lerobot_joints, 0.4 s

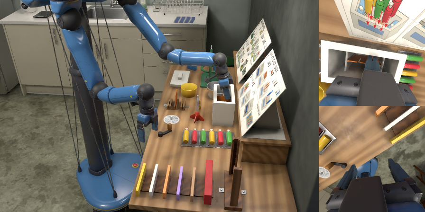R joints 4 16 98 0 -114 -4, 519 -248 141, 0 0 -100, 0 -100 0, 94. L joints 1 37 62 -6 -85 23, 697 253 138, 23 11 -97, 42 -91 0, 2. Torso joints 787. Base. Camera 1268 -1237 1063, -48 70 -53, 84 55 -3
{"right_j1.pos": 4.2, "right_j2.pos": 15.8, "right_j3.pos": 97.7, "right_j4.pos": 0.0, "right_j5.pos": -113.5, "right_j6.pos": -4.2, "right_grip.pos": 100, "left_j1.pos": 1.3, "left_j2.pos": 36.5, "left_j3.pos": 62.4, "left_j4.pos": -6.1, "left_j5.pos": -85.2, "left_j6.pos": 23.1, "left_grip.pos": 2, "t1.pos": 786.9, "forward.pos": 0.0, "left.pos": 0.0, "turn_left.pos": 0.0}

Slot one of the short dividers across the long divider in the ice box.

{"right_j1.pos": 4.3, "right_j2.pos": 15.8, "right_j3.pos": 97.7, "right_j4.pos": 0.0, "right_j5.pos": -113.5, "right_j6.pos": -4.3, "right_grip.pos": 100, "left_j1.pos": 1.3, "left_j2.pos": 36.2, "left_j3.pos": 57.9, "left_j4.pos": -6.1, "left_j5.pos": -80.2, "left_j6.pos": 23.6, "left_grip.pos": 0, "t1.pos": 786.9, "forward.pos": -0.1, "left.pos": -0.1, "turn_left.pos": 0.0}
